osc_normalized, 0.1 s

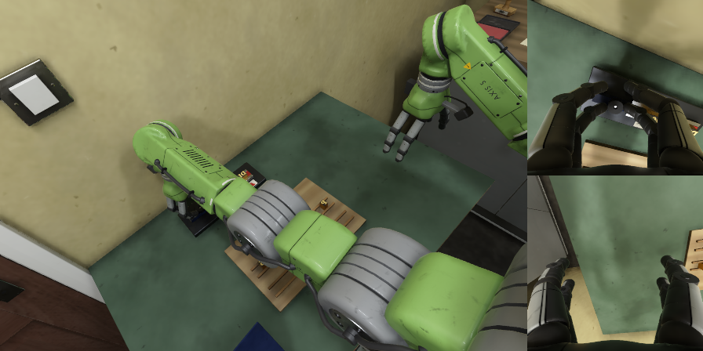R 421 -183 130, 0 0 -100, 0 100 0, 126, tips 18 -74 147, 18 74 147, -18 74 147, -18 -74 147. L 680 328 45, 7 3 -100, 44 -90 1, 22, tips 19 20 146, 18 -18 146, -18 -20 146, -18 21 146. Base. Camera 161 336 703, 56 -25 -79, -57 -81 -16

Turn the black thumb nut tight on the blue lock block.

[0.000, 0.000, 0.000, 0.000, 0.000, 0.000, -1.00, 0.000, 0.000, 0.000, 0.000, 0.000, 0.000, 0.000, 0.000, 0.000, 0.000, 0.000, 0.000, -0.006, 0.006, 0.003, 0.000, 0.000, 0.119, 0.54, 0.000, 0.000, 0.000, 0.000, 0.000, 0.000, 0.000, 0.000, 0.000, 0.000, 0.000, 0.000, 0.000, 0.000, 0.000]
